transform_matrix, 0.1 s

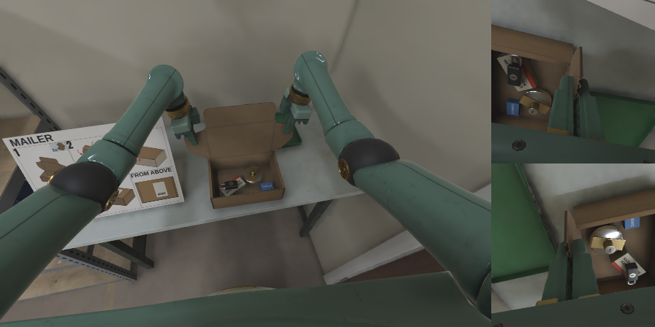R 592 -191 189, 0 15 -99, -100 -6 -1, 2. L 574 111 187, 1 -13 -99, 100 7 0, 3. Base. Camera 103 -7 694, 58 -6 -81, -10 -100 0
right matrix: 0.060 -0.998 0.000 0.592 -0.987 -0.059 0.148 -0.191 -0.148 -0.009 -0.989 0.189; gripper: 0.002
left matrix: -0.067 0.998 0.012 0.574 0.989 0.068 -0.132 0.111 -0.133 0.003 -0.991 0.187; gripper: 0.003
base: 0.000 0.000 0.000

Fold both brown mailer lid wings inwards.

right matrix: 0.042 -0.999 0.003 0.592 -0.988 -0.042 0.148 -0.191 -0.148 -0.010 -0.989 0.188; gripper: 0.001
left matrix: -0.080 0.997 0.008 0.573 0.988 0.081 -0.132 0.111 -0.133 -0.002 -0.991 0.186
